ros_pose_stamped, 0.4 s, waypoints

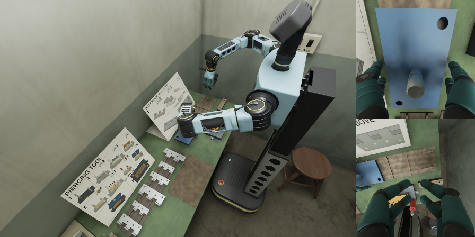R 421 -184 221, 0 0 -100, -19 -98 0, 18, tips 18 -17 131, 19 17 131, -19 17 131, -19 -16 131. L 449 101 30, 0 0 -100, -100 0 0, 112, tips 19 70 129, 19 -70 129, -19 -70 129, -19 70 129. Base. Camera 84 742 1002, 37 -54 -75, -87 -49 -8
right_pose: {position: {x: 0.4205, y: -0.1836, z: 0.2212}, orientation: {x: 0.995, y: -0.097, z: -0.001, w: 0.001}}
right_gripper: {position: 0.0177}
right_thumb: {thumb_x: 0.0185, thumb_y: -0.0172, thumb_z: 0.1307}
right_index: {index_x: 0.0186, index_y: 0.0168, index_z: 0.1310}
right_middle: {middle_x: -0.0186, middle_y: 0.0167, middle_z: 0.1310}
right_ring: {ring_x: -0.0186, ring_y: -0.0164, ring_z: 0.1310}
left_pose: {position: {x: 0.4494, y: 0.1010, z: 0.0297}, orientation: {x: 0.706, y: -0.708, z: -0.001, w: 0.002}}
left_gripper: {position: 0.1117}
left_thumb: {thumb_x: 0.0190, thumb_y: 0.0703, thumb_z: 0.1291}
left_index: {index_x: 0.0186, index_y: -0.0698, index_z: 0.1290}
left_middle: {middle_x: -0.0186, middle_y: -0.0696, middle_z: 0.1289}
left_ring: {ring_x: -0.0186, ring_y: 0.0699, ring_z: 0.1290}
base: {forward: 0.0000, left: 0.0000, turn_left: 0.000}

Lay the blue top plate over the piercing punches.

right_pose: {position: {x: 0.4208, y: -0.1831, z: 0.2213}, orientation: {x: 0.995, y: -0.097, z: -0.001, w: 0.001}}
right_thumb: {thumb_x: 0.0185, thumb_y: -0.0168, thumb_z: 0.1306}
right_index: {index_x: 0.0186, index_y: 0.0165, index_z: 0.1309}
right_middle: {middle_x: -0.0186, middle_y: 0.0170, middle_z: 0.1311}
right_ring: {ring_x: -0.0186, ring_y: -0.0167, ring_z: 0.1311}
left_pose: {position: {x: 0.4494, y: 0.1010, z: 0.0197}, orientation: {x: 0.706, y: -0.708, z: 0.003, w: 0.001}}
left_thumb: {thumb_x: 0.0190, thumb_y: 0.0698, thumb_z: 0.1288}
left_index: {index_x: 0.0186, index_y: -0.0698, index_z: 0.1294}
left_middle: {middle_x: -0.0186, middle_y: -0.0698, middle_z: 0.1294}
left_ring: {ring_x: -0.0186, ring_y: 0.0703, ring_z: 0.1291}
base: {forward: 0.0003, left: -0.0006, turn_left: 0.000}
